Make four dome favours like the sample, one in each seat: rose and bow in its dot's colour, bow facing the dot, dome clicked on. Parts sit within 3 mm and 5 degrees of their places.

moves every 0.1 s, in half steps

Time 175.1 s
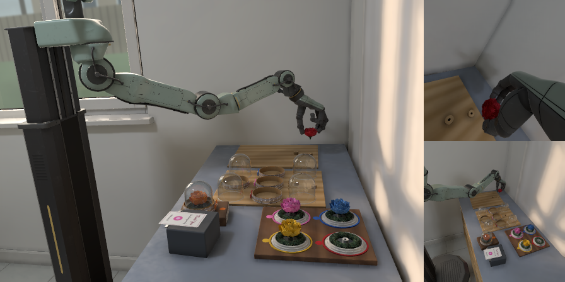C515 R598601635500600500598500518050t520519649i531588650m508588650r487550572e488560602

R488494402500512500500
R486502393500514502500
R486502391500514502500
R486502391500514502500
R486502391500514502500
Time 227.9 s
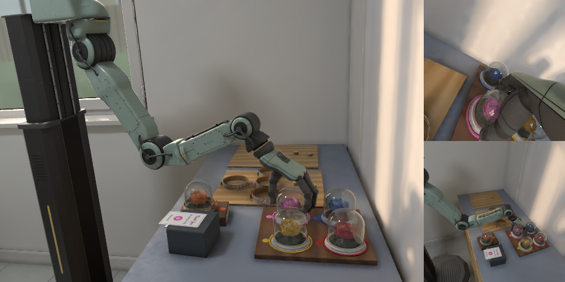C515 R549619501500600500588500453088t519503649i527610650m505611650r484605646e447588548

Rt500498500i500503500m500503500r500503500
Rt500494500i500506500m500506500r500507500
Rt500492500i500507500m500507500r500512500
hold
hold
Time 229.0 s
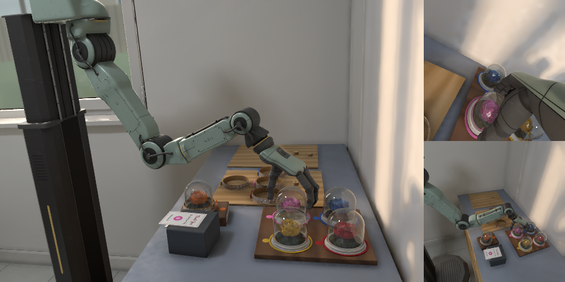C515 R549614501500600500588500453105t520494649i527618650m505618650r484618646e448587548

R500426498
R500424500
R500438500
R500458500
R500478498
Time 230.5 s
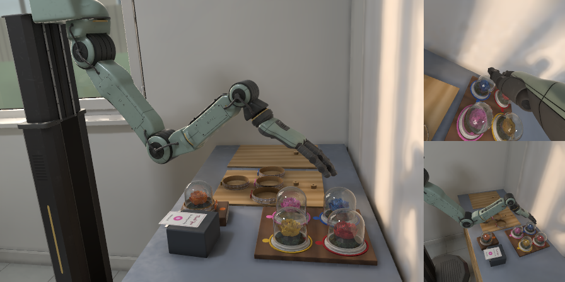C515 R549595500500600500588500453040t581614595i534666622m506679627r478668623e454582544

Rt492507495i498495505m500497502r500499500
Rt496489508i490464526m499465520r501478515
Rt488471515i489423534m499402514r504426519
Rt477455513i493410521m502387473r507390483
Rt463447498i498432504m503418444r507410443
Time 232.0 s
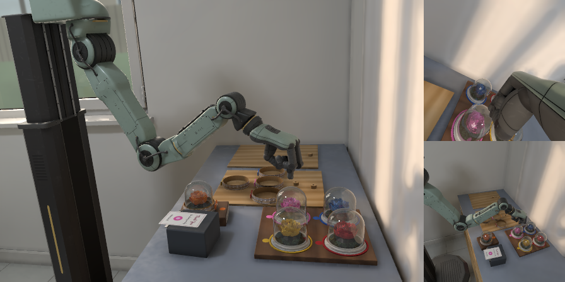C515 R548598500519598490586479454000t528552597i523556648m508553590r486549580e444590549

R494524499490500481500
R496538499
R498542500
R502538499
R502534500
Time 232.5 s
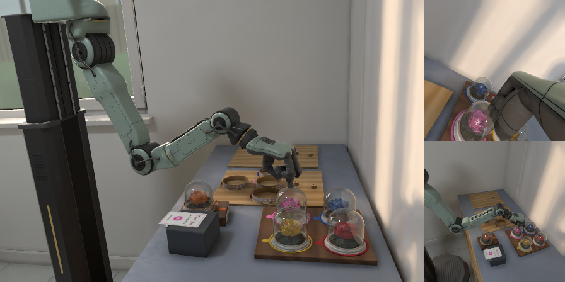C515 R548604499526596487585471455000t528552597i523556648m508553590r486549580e437594553

R500544500
R500546498i500501501
hold
Ri499503501
R502548500
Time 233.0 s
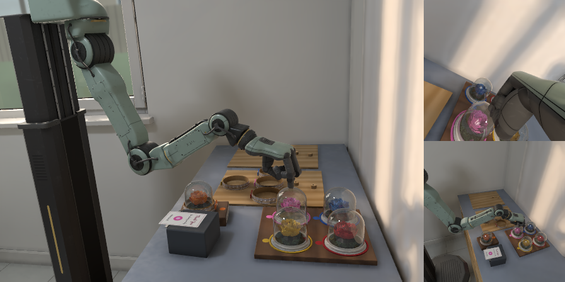C515 R548604499528595486584469455000t528552597i523556648m508553590r486549580e436594553

hold
R500536500i499504501
R500520500
R502498499
R500476498i500501500
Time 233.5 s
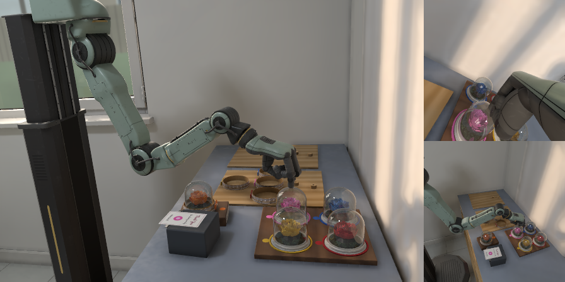C515 R547603499525596487585472455000t528552597i523559649m508553590r486549580e437594553

R493464471i500500501
R483468436i500497499
R480482408i500498500
R479496396
R478500398
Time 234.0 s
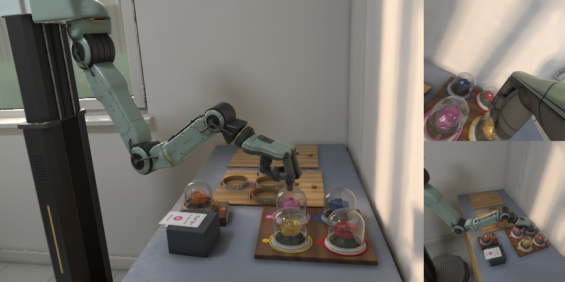C515 R543598478524596488585473455000t528552597i523557649m508553590r486549580e440590543

R480500408
R485514438
R491534469
R499542487
R503538497
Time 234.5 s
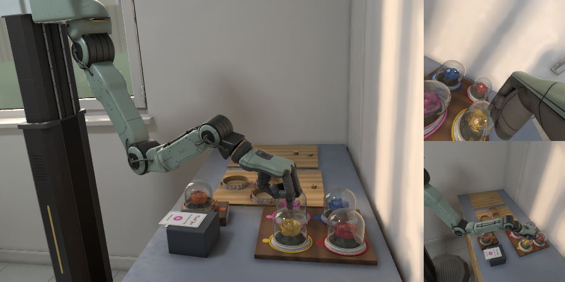C515 R540604466524596488585473455000t528552597i523557649m508553590r486549580e439588536

R502536500i500501500
R500546502i500502501
R500548502i500502501
Ri500502501
R502548500
Ri499502501
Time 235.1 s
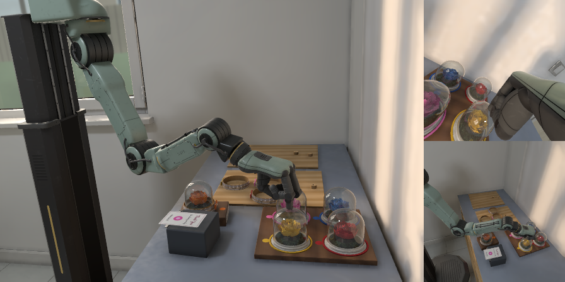C515 R540604466527595486584469455000t528552597i524556648m508553590r486549580e438588537

hold
R502536500i499503501
R502522500
R502500500i499503501
R501478502
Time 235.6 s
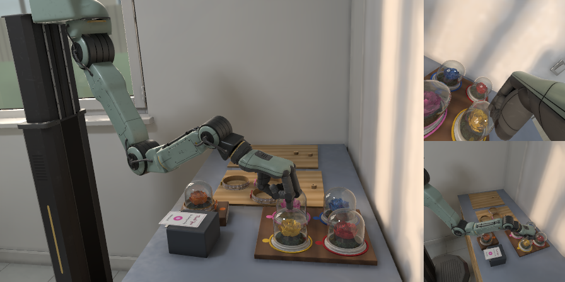C515 R540604466525596487585472455000t528552597i523558649m508553590r486549580e439588537

R526464496
R561466488i500499500
R587482483
R600494480
R598500479
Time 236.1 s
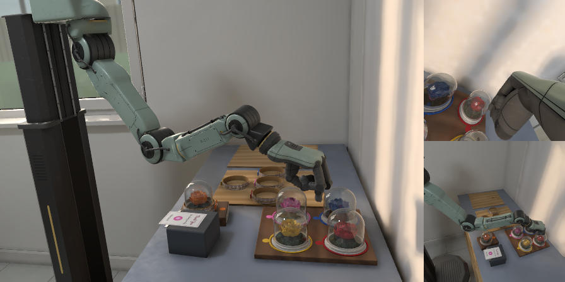C515 R557598462524596488585473455000t528552597i523558649m508553590r486549580e452577530

R591498482
R569508487
R541526494
R519540497
R507540498
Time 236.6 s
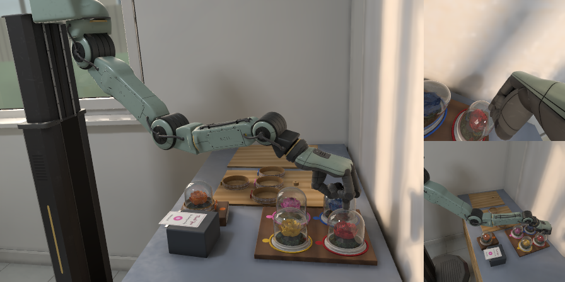C515 R574604459524596487585473455000t528552597i523557649m508553590r486549580e463565526

R502536499
R500544502i500499500
R500548502i500499500
R500548500i500502501
hold
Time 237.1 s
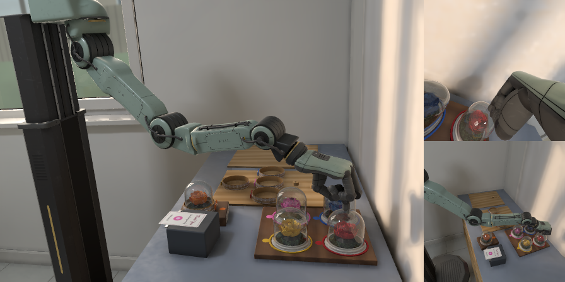C515 R574604458527595486584470455000t528552597i524555648m508553590r486549580e463565526

Ri499504501
hold
R500538502
R498524501
R498504501i499505502
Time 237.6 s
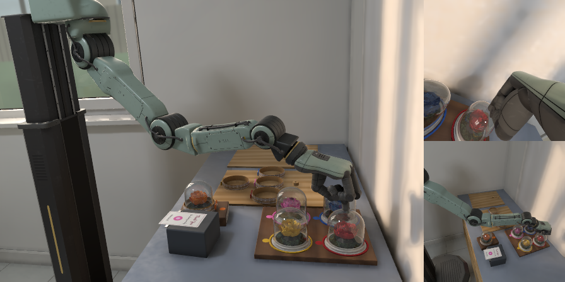C515 R574604459526596487585471455000t528552597i523556648m508553590r486549580e462565526

R498480501
R503464521i499505502
R511464556i500501500
R517480587i500498500
R522494602
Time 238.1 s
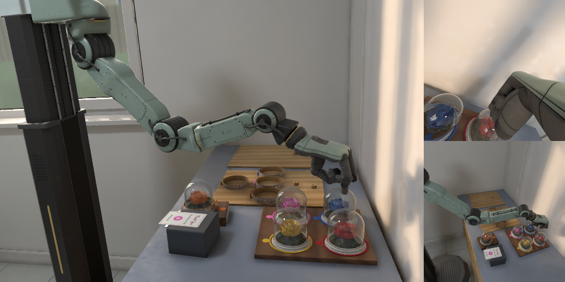C515 R576598473524596487585472455000t528552597i523559649m508553590r486549580e463569532

R524500603
R521502596
R514512574
R508530541
R504540516
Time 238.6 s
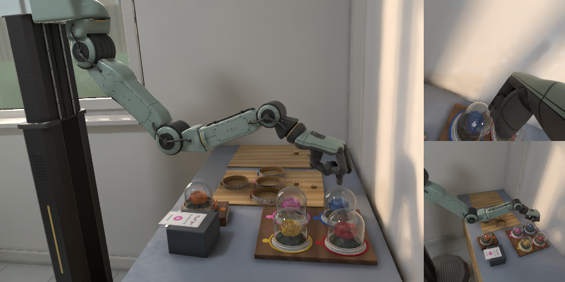C515 R580602492524596487585473455000t528552597i523557649m508553590r486549580e463575543

R503540503
R502536499
R500542500
R500548500
hold
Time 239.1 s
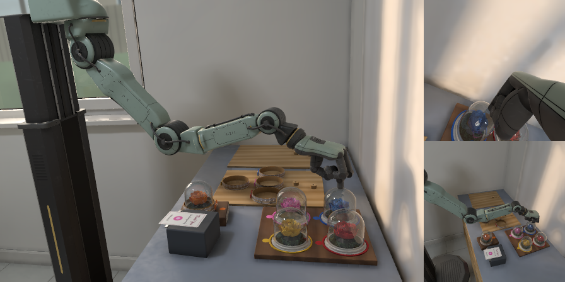C515 R581604492527595486584470455000t528552597i523556649m508553590r486549580e462575544

hold
R500532500i500502501
R498514501
R498492500
R494468499
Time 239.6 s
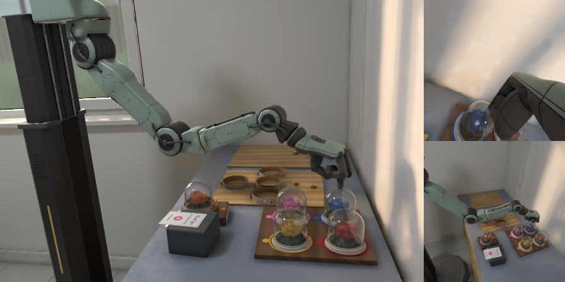C515 R581604492525596487585472455000t528552597i523558649m508553590r486549580e462576544

R473452491501496504500
R447456482502492507500i500499500
R420474474503490511500
R404490465507488514500
R396498463506486516500
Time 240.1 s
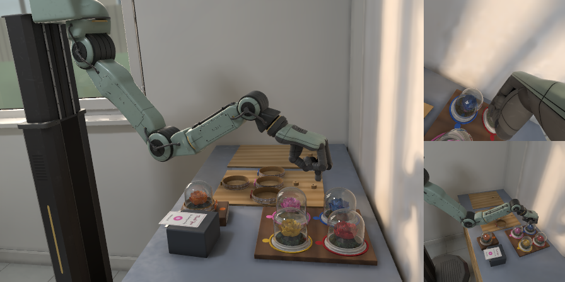C515 R561595486517598492590481462000t528552597i523557649m508553590r486549580e456579540

R394498463506486516500
R393496465506486516500
R395496465506484516500
R402498465506486516500
R409498467507488514500
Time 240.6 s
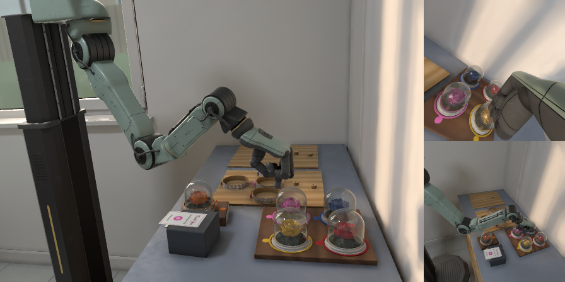C515 R533594477505600498596495473000t528552597i523557649m508553590r486549580e446582532

R430498476505490512500
R454498486504494509500
R477500494
hold
hold
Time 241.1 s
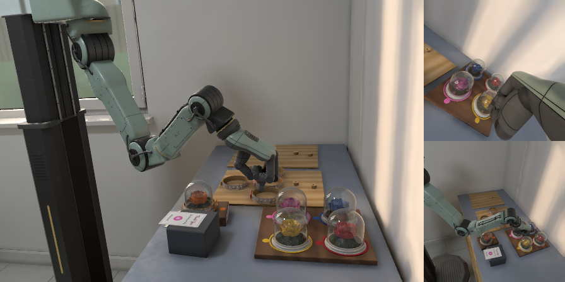C515 R524594475500600500597500477000t528552597i523557649m508553590r486549580e442582529

hold
Ri500501500
Rt499501509i499511503m500500505
Rt497492533i498526505m499502523r500499515
Rt494464550i500553503m498526548r499511544
Rt494442540i503558498m498564552r497554562
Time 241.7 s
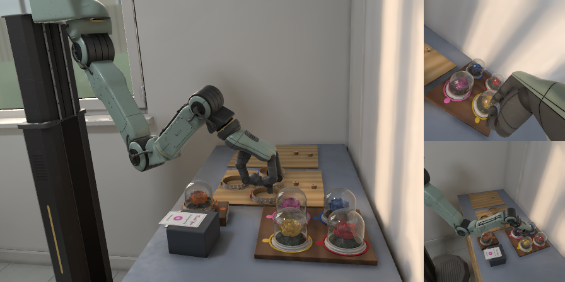C515 R524594474500600500597500477027t523533641i522592654m506565629r485551613e442582528

Rt495445517i505544495m499561533r498574546
Rt498469501i504523495m500543510r499555520
Rt499487498m500520500r500526500
Rr500512498
R500498500t500501501i500502500m500501500r500506498
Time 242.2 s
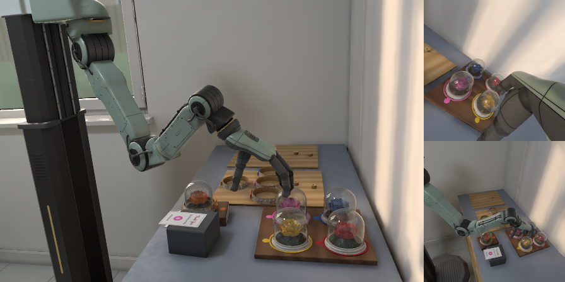C515 R524594474500600500597500477115t519487648i527621650m505625650r484623646e442582528

R500490506t500501500i500502499m500499500r500503499
R502484515500498500500
R509494539500490500500
R513510563500482500500
R516522582500478500500
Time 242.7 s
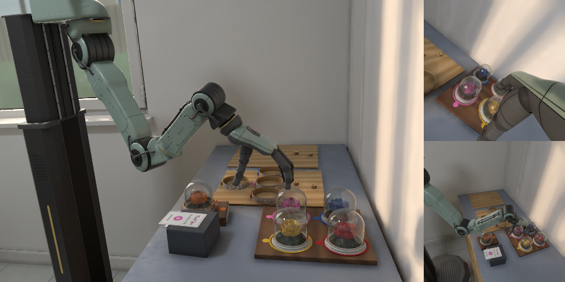C515 R526594485500600500599500486115t519488648i527623649m505624650r484624645e443583532

R518524593500478500500
R517526595500478500500
R517526595502476500500
R517526597502476500500
R519526598500476500500
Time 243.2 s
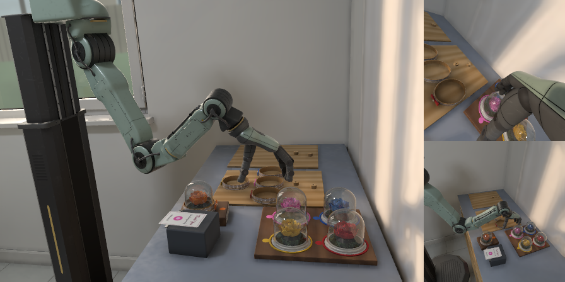C515 R531601512500600499600500509115t519488648i527623649m505624650r484624645e441589543

R519526596502476500500
R517526595502476500500
R517526595500478498500
R517526597500478498500
R517524597502476500500
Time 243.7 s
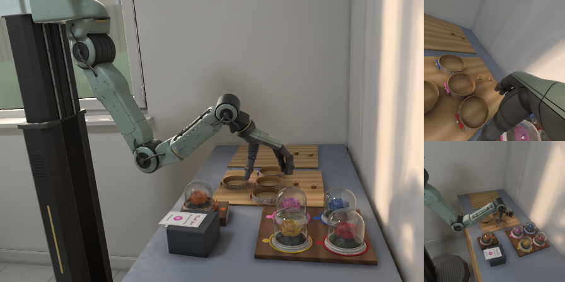C515 R536608539500600499595500531115t519489648i527623649m505624650r484624645e440593554

R519526596502476500500
R519526596502478500500
R517526595502478500500
R514524584500478498500
R512522567500482498500
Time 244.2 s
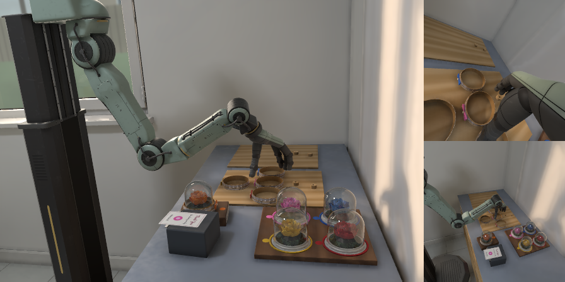C515 R541615564500600499586501550115t519489648i527623649m505624650r484624645e441594562

R508524543502490499500
R505526520
R501518504
R500506500500500500500
hold
hold
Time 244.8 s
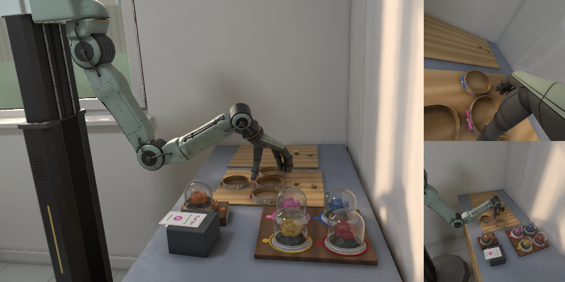C515 R542620568500600500585500553115t519489648i527623649m505624650r484624645e441594564

R500508500
R500518502
R500526502
R500530500
R500528500
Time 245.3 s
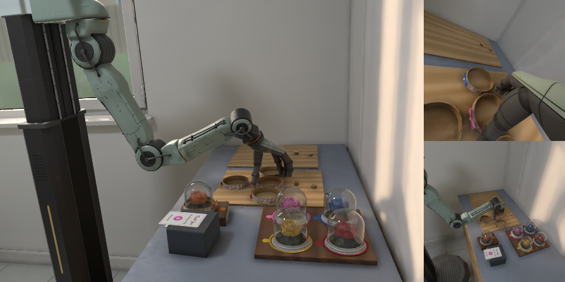C515 R542625568500600500585500553115t519489648i527623649m505624650r484624645e439595565

R500522500
R500510500
hold
R500500500
hold
Rt500502501i500496501m500499500r500497500
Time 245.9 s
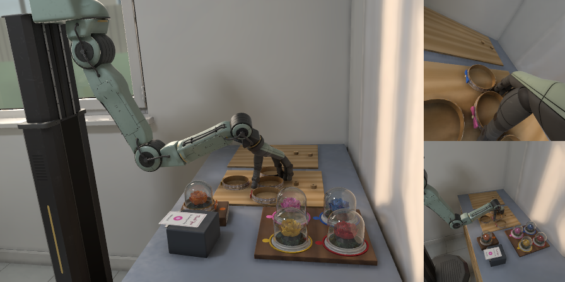C515 R542628568500600500585500553115t519489648i527623649m505624650r484624645e438595565

Rt500505501i500493501m500495500r500494500
Rt500508501m500492500r500494500
Rt500504500i500496500m500495500r500494500
Rt500503500i500497500m500495500r500495500
Rt500499500i500501500m499500500
Rt500501500i500501500m500499500
Rt500500499i500500499m500499500
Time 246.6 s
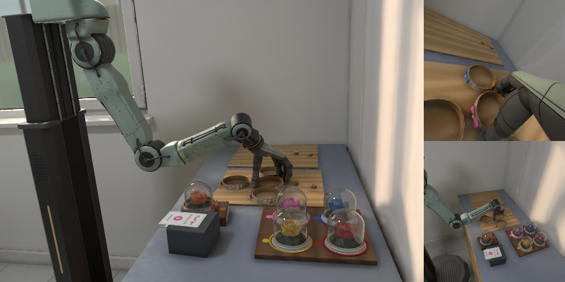C515 R542628568500600500585500553100t520497649i527615650m505616650r484614645e438595565

Rt500499500i500501500m501500500
Rt500501500i501500500m500499500
Rt500502500i500498500m500499500
Rt500502500i500499500m499500500
R500498500t500501500i500499500m500499500
R500484498t500501500
R501466494
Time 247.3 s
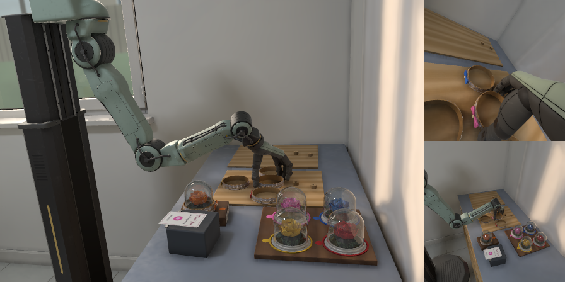C515 R542627568500600500585500553098t520498649i527615650m505615650r484614645e439595565

R501452482r500495500
R502444466t500501500m500499500
R507444440i500499500
R508450418
R509456405t499502500m500498500
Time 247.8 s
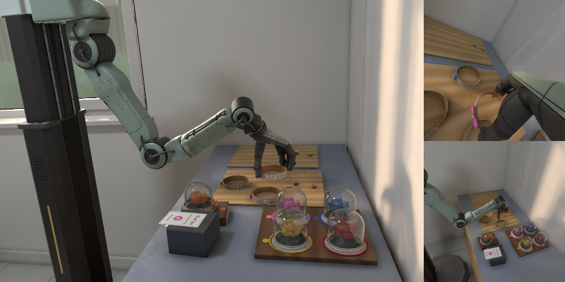C515 R543611552500600500585500553097t520498649i527614650m505614650r484609645e445591558

R508456401
R508454401i500499500r500499500
R508454401t500502500
R510456402
R510456402
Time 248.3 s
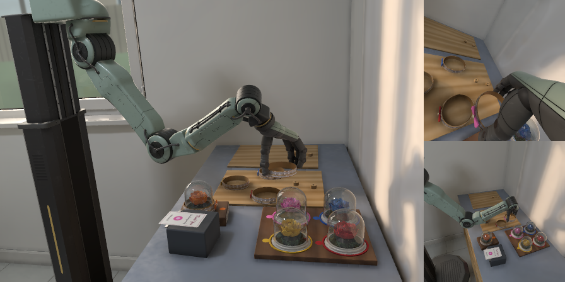C515 R546599525500600500585500553096t519499648i527614650m505614650r484608645e455581543

R508456403t501501501
R507462405
R506484417
R506510435t500502500
R504538458
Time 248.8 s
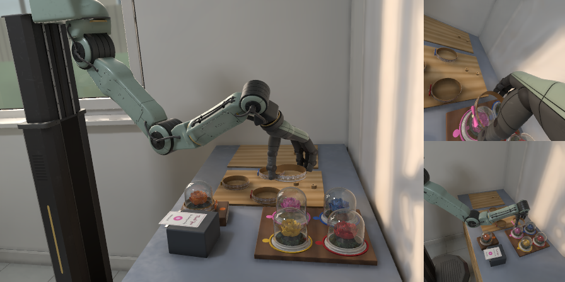C515 R548595502500600501585500553096t520499649i527613650m505614650r484608645e460570529

R504552476
R500552492
R499540498
R500520500
hold
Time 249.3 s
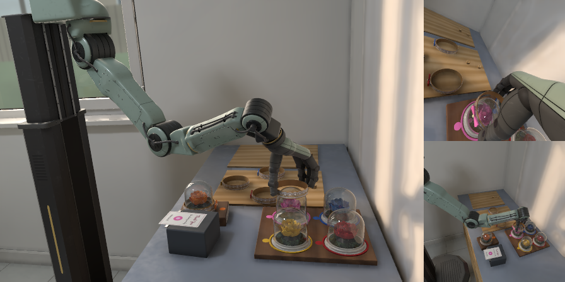C515 R548605500500600500585500553095t520499649i527613650m505614650r484608645e458571529

hold
R500512502500498500500i500499500
R501524502500496500500
R502534500
R500538500
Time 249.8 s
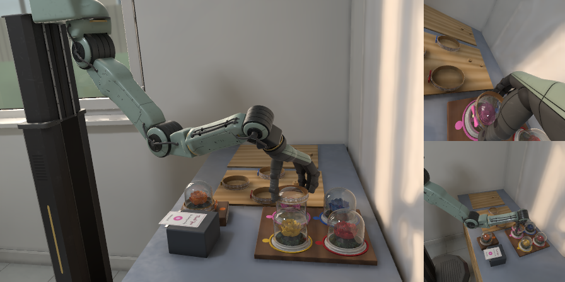C515 R548611501500600500584500554095t520499649i527613650m505613650r484608645e458572529

R498540500
R500540500
R500536500
R500530502
R500524500
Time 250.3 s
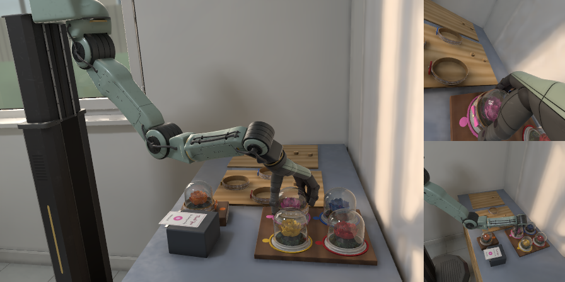C515 R548620501500600500584500554095t520499649i527613650m505613650r484608645e457574530

R500518500
R500516500
R500514502
R500510502
R500502500
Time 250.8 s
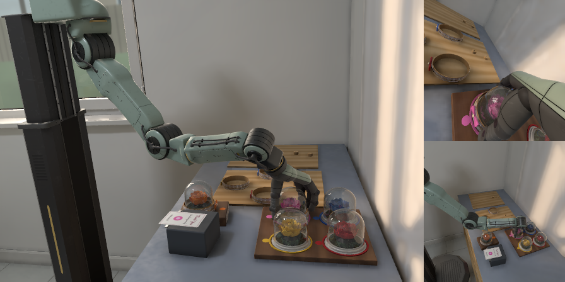C515 R548625501500600500584500554095t520499649i527613650m505613650r484608645e456574531

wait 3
Rt499500500
Rt500499500i500501500m500501500
Rr500501500
Rt500499500i500502500m500502500r500502500
Rt500499500
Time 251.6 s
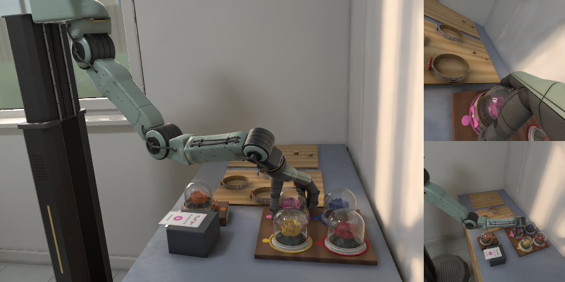C515 R548625501500600500584500554098t520498649i527615650m505615650r484610645e456574531

Rt500497500i500503500m500503500r500504500
Rt500496500i500504500m500504500r500506500
Rm500503500r500509500
Rr500506500
R500498500
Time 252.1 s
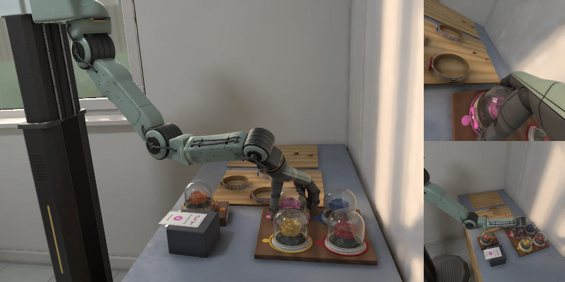C515 R548625501500600500584500554106t520494649i527619650m505618650r484619645e456574531

R500486500
R499470504
R493456513
R485448527
R476460547
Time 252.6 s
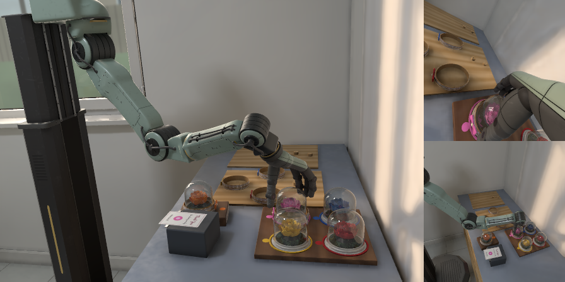C515 R546614505501600500584500554106t520494649i527619650m505618650r484619645e455576532

R469480566
R463500581
R457508588
R454512594
R454512594
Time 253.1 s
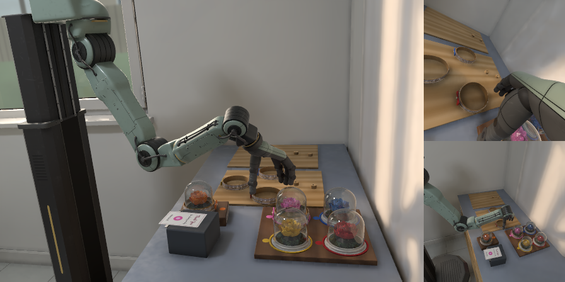C515 R536614526501600499584500554106t520494649i527619650m505618650r484619645e444589546

R454512592502502500500
R454510592
R454512592
R454512592
R456510592
